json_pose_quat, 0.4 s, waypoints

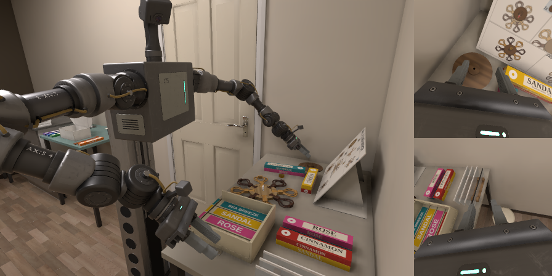R 434 -417 1050, 76 14 -64, 18 -98 0, 36. L 659 535 931, 76 1 -65, 5 -100 5, 61. Base. Camera 584 -793 1423, -36 88 -30, 93 37 -4
{"right": {"position": [0.434, -0.417, 1.050], "rotation": [0.039, -0.901, -0.083, -0.423], "gripper": 0.036}, "left": {"position": [0.659, 0.535, 0.931], "rotation": [0.011, 0.907, 0.032, 0.420], "gripper": 0.061}, "base": [0.000, 0.000, 0.000]}

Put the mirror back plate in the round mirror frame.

{"right": {"position": [0.434, -0.417, 1.049]}, "left": {"position": [0.669, 0.551, 0.906], "rotation": [-0.001, 0.895, 0.002, 0.447]}}
